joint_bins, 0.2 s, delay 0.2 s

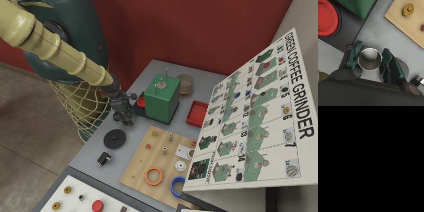R joints 146 35 5 139 -106 -26 69, 525 -288 810, 21 6 -98, 27 -96 0, 56. Torso joints 558. Camera 879 -715 1491, -26 61 -75, 93 37 -2

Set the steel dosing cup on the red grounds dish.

134 119 132 127 150 131 117 104 128
